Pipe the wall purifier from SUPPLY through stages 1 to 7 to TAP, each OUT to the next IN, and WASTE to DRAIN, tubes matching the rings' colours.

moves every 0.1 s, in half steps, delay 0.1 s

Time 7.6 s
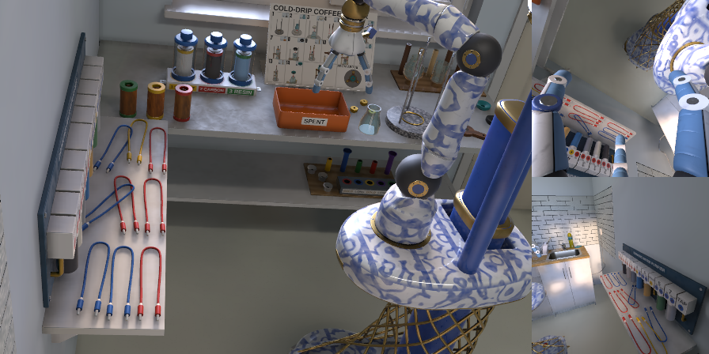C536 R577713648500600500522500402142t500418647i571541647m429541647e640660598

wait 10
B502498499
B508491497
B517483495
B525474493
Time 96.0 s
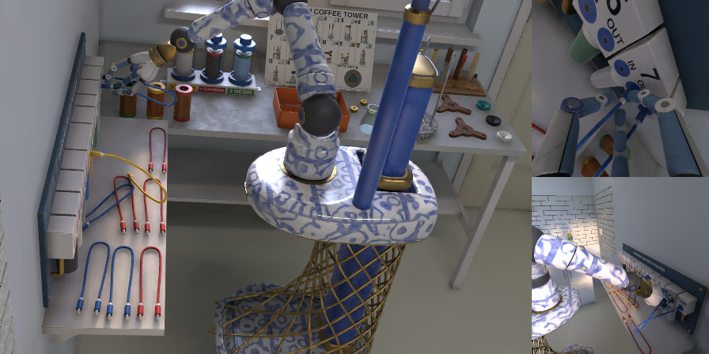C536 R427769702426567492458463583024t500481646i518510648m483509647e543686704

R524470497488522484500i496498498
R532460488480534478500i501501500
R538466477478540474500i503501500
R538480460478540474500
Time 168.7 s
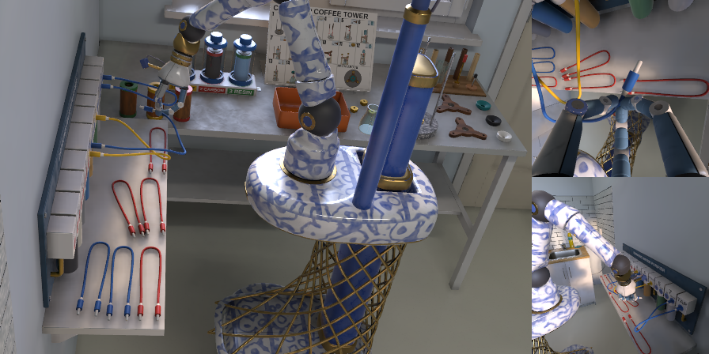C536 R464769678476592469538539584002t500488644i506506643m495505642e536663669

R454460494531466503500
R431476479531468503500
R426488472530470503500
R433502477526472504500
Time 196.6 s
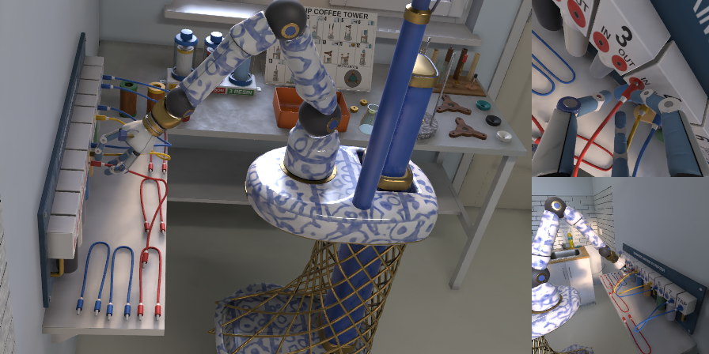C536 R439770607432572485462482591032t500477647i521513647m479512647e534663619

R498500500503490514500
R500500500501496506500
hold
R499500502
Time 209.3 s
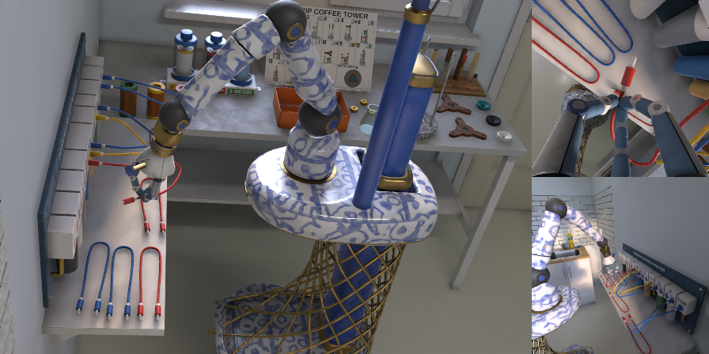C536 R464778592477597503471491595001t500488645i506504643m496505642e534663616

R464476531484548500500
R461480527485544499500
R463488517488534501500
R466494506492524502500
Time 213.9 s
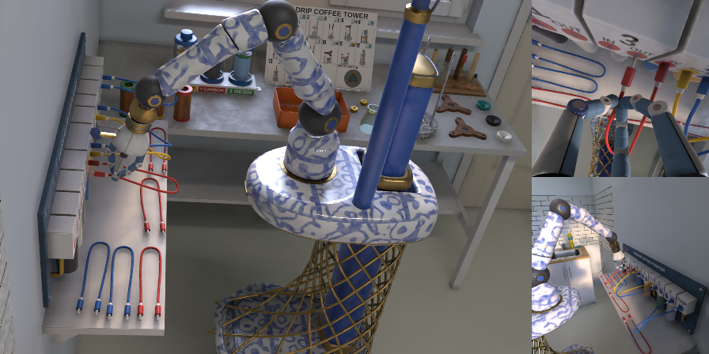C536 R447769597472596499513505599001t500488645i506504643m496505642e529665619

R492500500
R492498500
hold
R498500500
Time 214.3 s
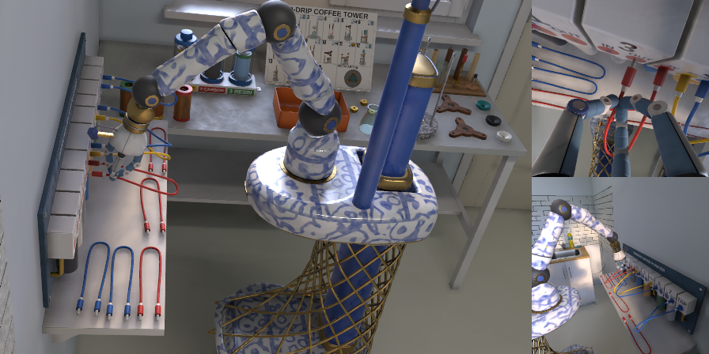C536 R445769596472596499513505599001t500488645i506504643m496505642e528666619

hold
hold
hold
R497498507500496500500t500514492i485490489m513491491
R495498513500492502500t500513493i486491490m511491492
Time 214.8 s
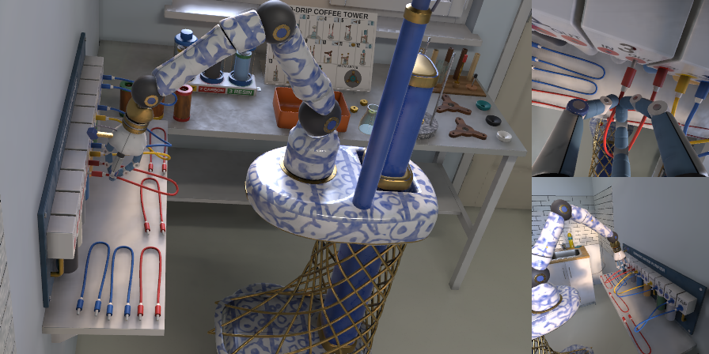C536 R445769596472596499513505599001t500488645i506504643m496505642e528666619

R492500510499490502500t500512494i487492491m510492493
R490500502499490502500i488492492
R488500501t500511494m509493494
R485502499
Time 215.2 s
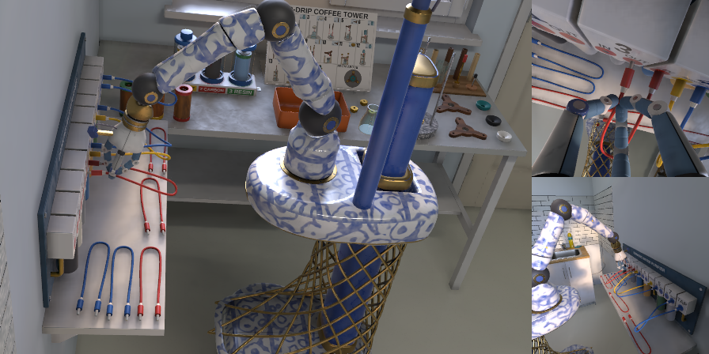C536 R444769598471596497506505600001t500488645i506504643m496505642e528665621

R485502499t500511494i489493493
R487502499m509493494
hold
hold
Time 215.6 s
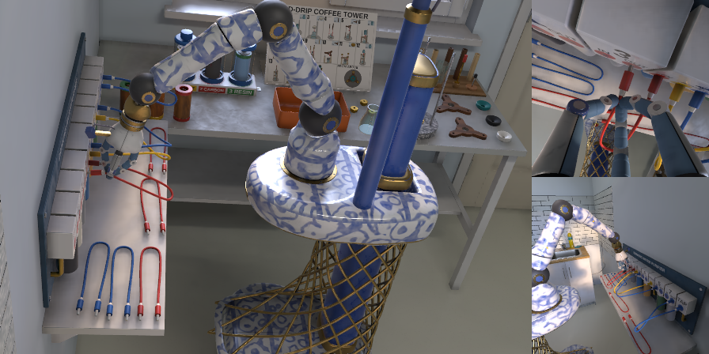C536 R443769598472596496505505600001t500488645i505504643m495504643e527666621

hold
R494498499
hold
hold
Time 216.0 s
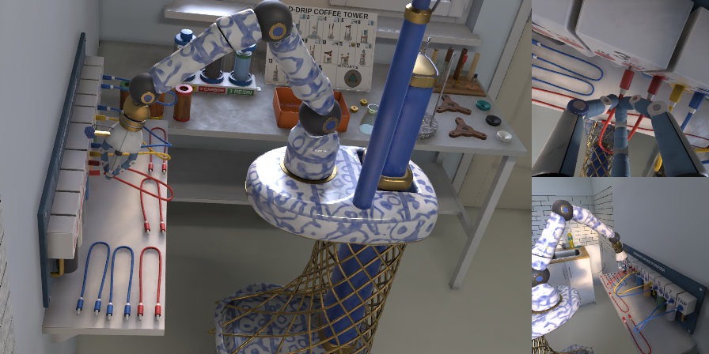C536 R443769598471596496505505600001t500488645i505504643m495504643e526666620

R500502500m510493493
R504504501i489492493
R500502500
R494500499t500512494
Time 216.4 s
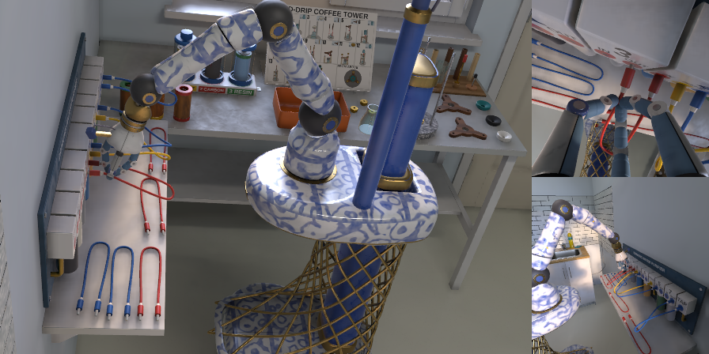C536 R443770598471596496506506600001t500488645i505504643m495504643e527666621

R489498498
R487500499
R487500499
R489502498
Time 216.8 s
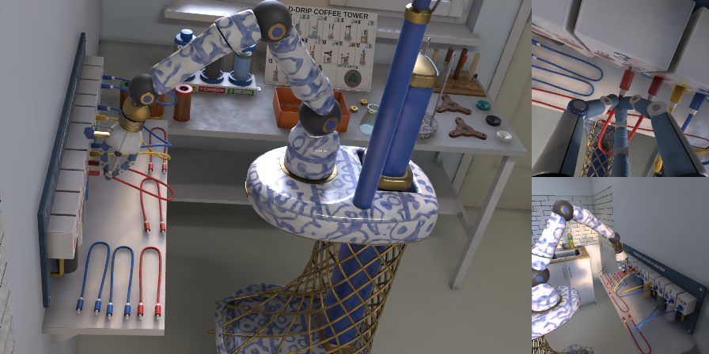C536 R442770598471596496505505600001t500488645i505504643m495504643e526667620

Rm511492493
R492500500
hold
R492498500
hold
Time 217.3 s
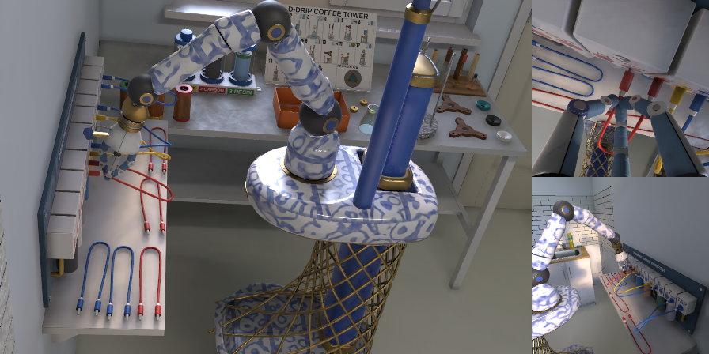C536 R442770598471596496505505600001t500488645i505504643m495504643e526667620

hold
R494500501
R498500500t500506497i496496497m504496497
Rt500495500i507503501m493503501
R496500499500500502500t500489501i514507503m486507503
R496500499507490511500t500488501i516508503m485508503
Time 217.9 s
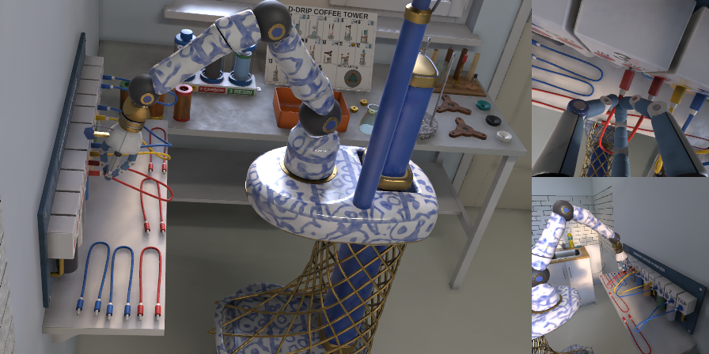C536 R442770598471596496505505600003t500488645i506504643m493505644e526667620

R500500498510480518500
R501500498514474525500t500497500i505503501m496502501
R498502500517470531500
R498502499520466532500t500501500i499500500
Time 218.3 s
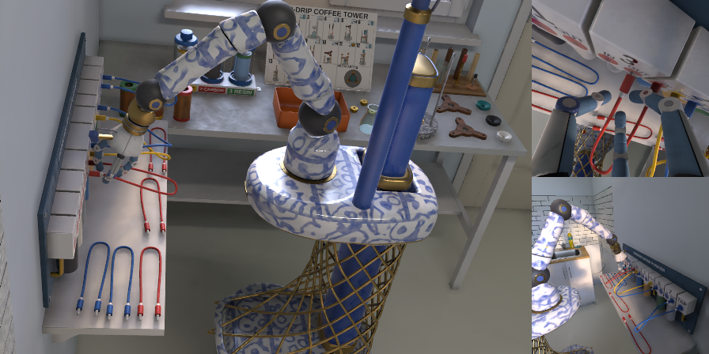C536 R441770598460592498493499600032t500476646i521512646m479512647e529665619

R499500496520466532500
R499502496519466530500
R498504499517468531500
R498502499515470529500
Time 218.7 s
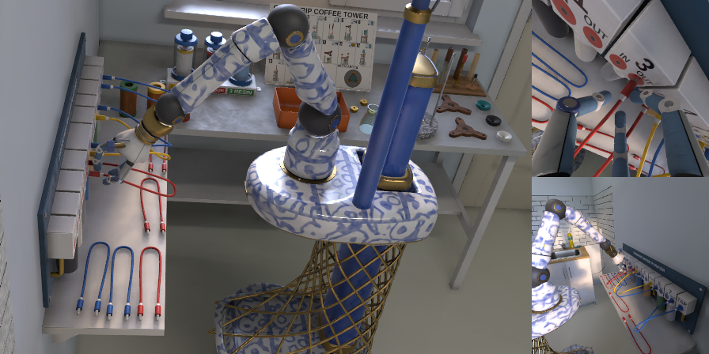C536 R440770597440580498471481594031t500477646i520513646m480512647e536665611

R499500496514474525500i501497500
R498500499512482518500
R498500500507490513500i500499500
hold
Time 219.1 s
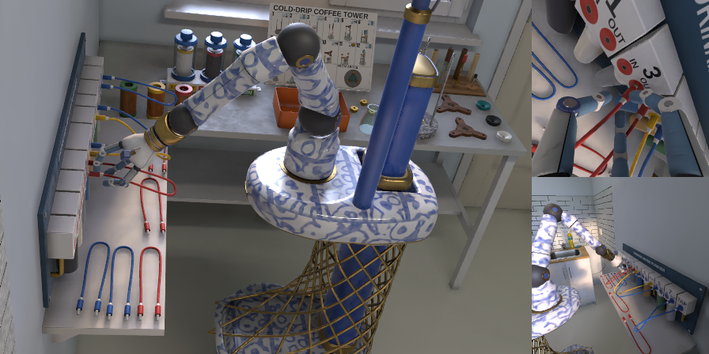C536 R439770596428569493458466584030t500477646i520511646m480512647e542669598

R498500500500498502500
hold
hold
hold
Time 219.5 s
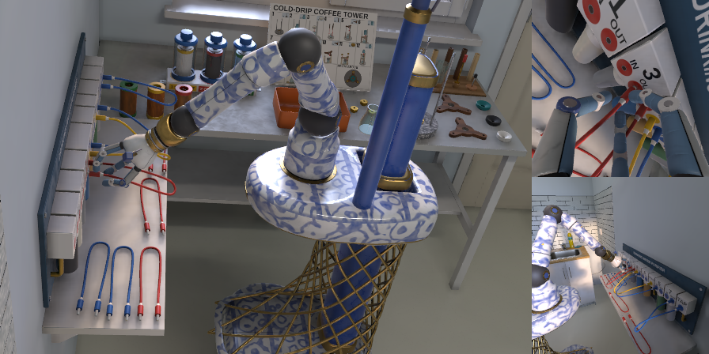C536 R439770597426567492457464583030t500477646i520511646m480511647e542670596

hold
Rm501501500
R499500502
hold
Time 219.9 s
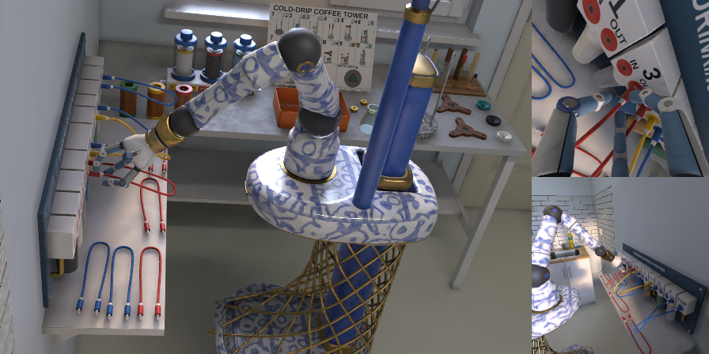C536 R439770597426567492457464583030t500477646i520511646m480511647e542670596

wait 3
R498502500502500500500
R496502501502500501500t500502500i498499500m503499500
Rt500504500i496498500m505498500
Rt500504500m505498500
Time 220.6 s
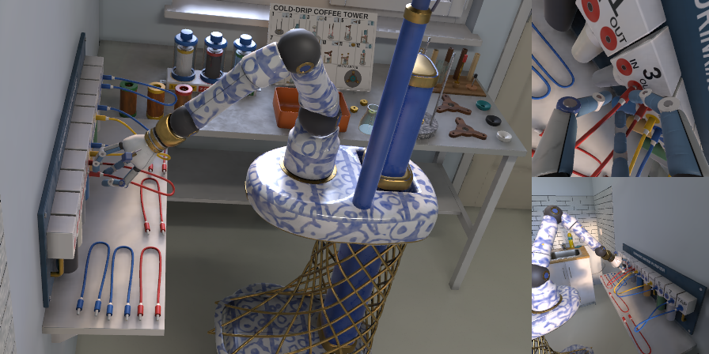C536 R439771597426567492458463583029t500478646i520511646m480511647e542671595

Rt500504500i500501500m505497500
Rt500504501m505497500
Rt500504501m505497500
Rt500505500m505497500
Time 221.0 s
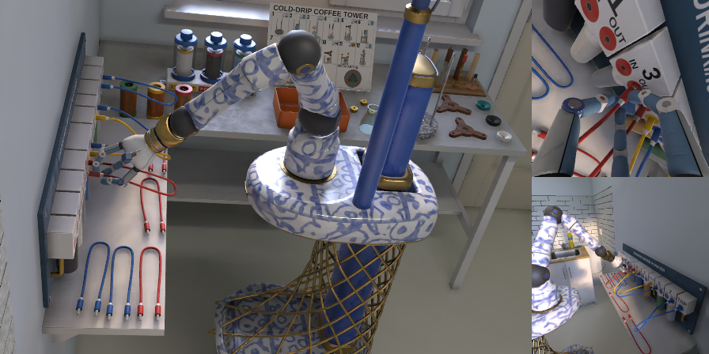C536 R439771597426567492458462582021t500483647i519511647m486508647e542671595

Rt500506500m505497500
Rt500506500m505497500
Rt500506500m505497500
R500500500t500502499i499499500m502499499
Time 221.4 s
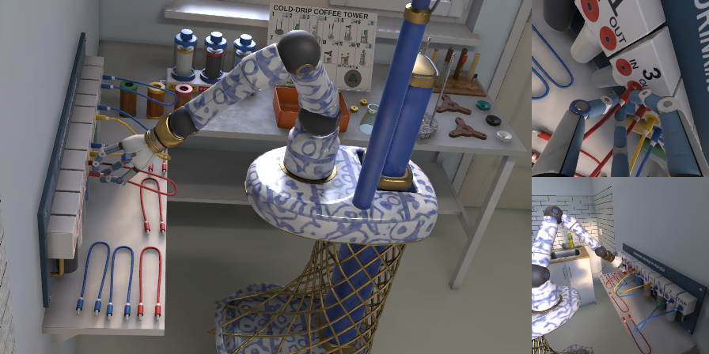C536 R439771597426567492458462582013t500489647i519511647m491505647e542671595

Rt500510495i489493496m512493493
Rt500517490i480488489m520488485
Rt500519489i478487487m523486483
Rt500520489i476486486m524485482
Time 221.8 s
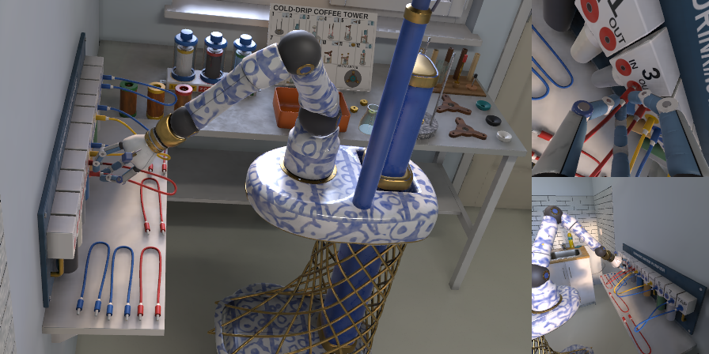C536 R439770597426566492458462583010t500491647i518511646m493505647e542671595

R494504499t500520488i476486486m525485481
R488506501
R482508502
R478508501
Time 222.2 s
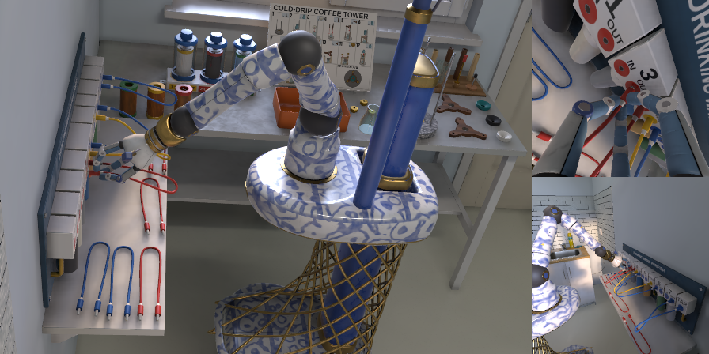C536 R438770597425566492458462583008t500492647i516509645m493505647e542671595

R475508498
R471510499
R469510499
R473510500
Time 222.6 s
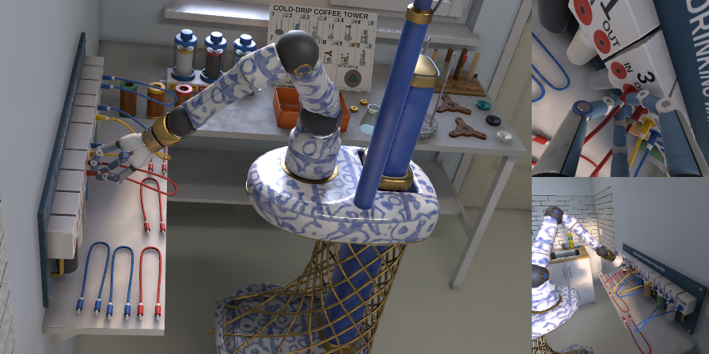C536 R436770597425566492458462582008t500490647i515508643m492502647e540671595

R473510500i479489489
R471510500
hold
hold
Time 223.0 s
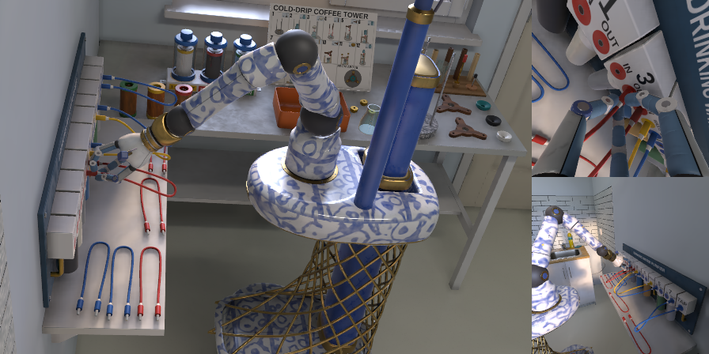C536 R436770597425566492458462582008t500489647i514507643m491501647e539671596

hold
R480510501
R488510501
R496508501
R502508501
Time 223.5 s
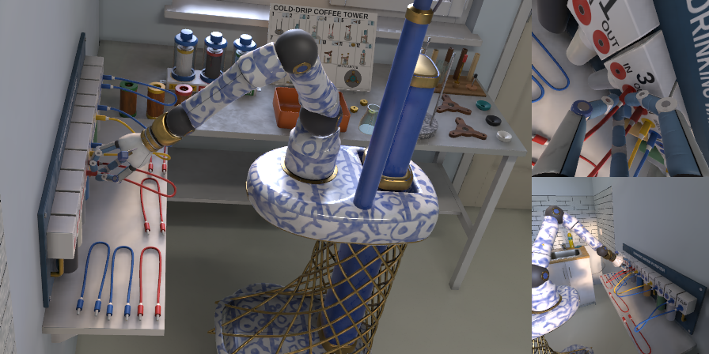C536 R436770597425566492458462582008t500489647i515508643m492502647e540671596

R504508501
R504508501
hold
hold
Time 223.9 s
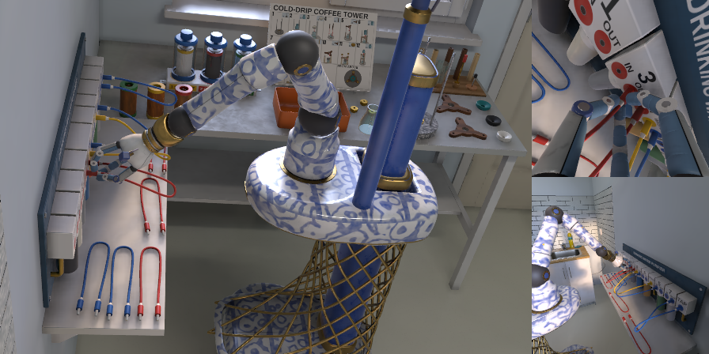C536 R437770597425565492458462583008t500491647i516509644m492503647e541671595

R500500500500500500500
hold
hold
hold
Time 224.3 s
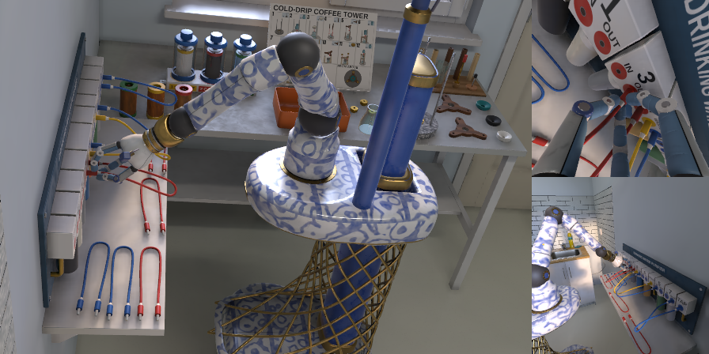C536 R437770597424564492459462583008t500491647i515509644m493504647e542672594

R500500500500500500500
hold
hold
hold
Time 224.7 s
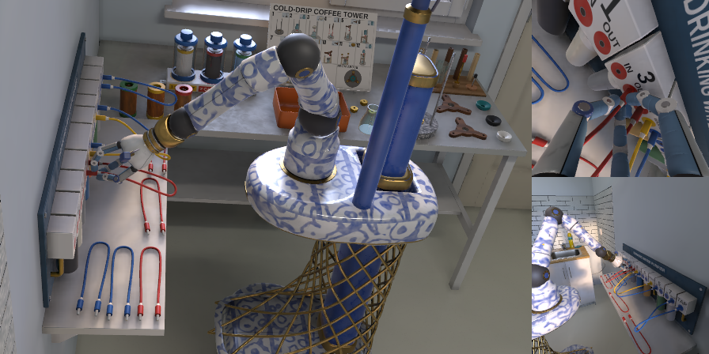C536 R437770597423564492459462583007t500491647i515509645m493504647e542672594

hold
R500502502501500496500t500517490i481489490m522488484
R502506501501500494500t500506495i489494496m509495492
R503508503501500494500t500494499i498499501m495503498
Rt500490500i501501502m491506500
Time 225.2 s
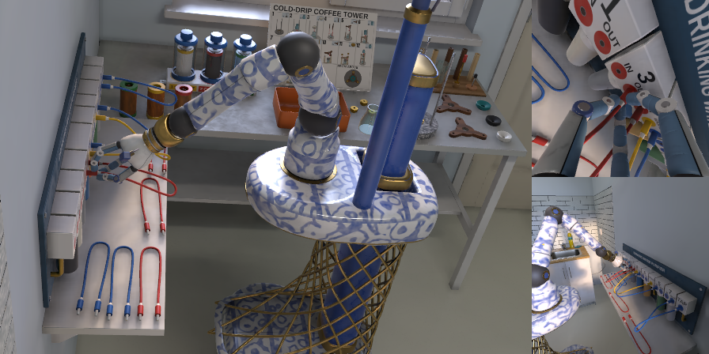C536 R437770597424565492459462583008t500490647i516509645m492504647e541671595

R502506501501500496500t500491500i501501502m491506500
hold
Rt500499500m497502501
R498504500
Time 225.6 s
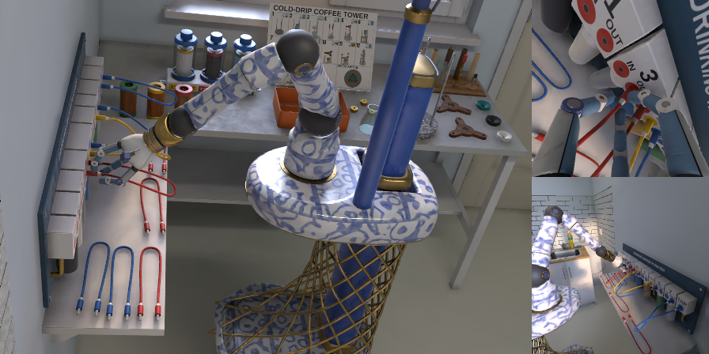C536 R437770597425566492458462582023t500480647i518510647m484509646e541671596

Ri498499500
R500504502i497499500
R502502501m499500500
R504498501i496498499
R511486504503498495500
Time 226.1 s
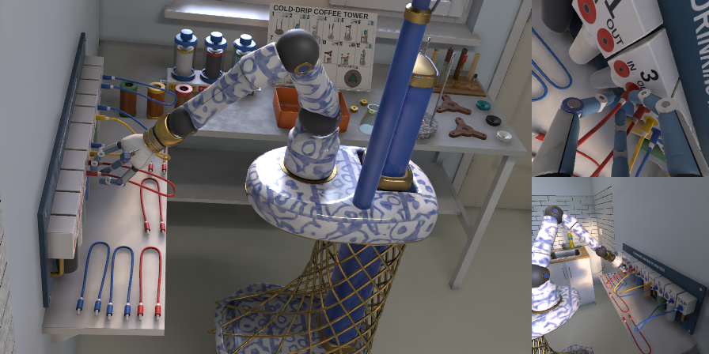C536 R438770597426566492458462582024t500481647i519511648m484510647e541671596

R524466507508492490500i496497499
R527462518509488486500i499499499
R524476533509488486500i501500500m501500500
R520488543509488486500
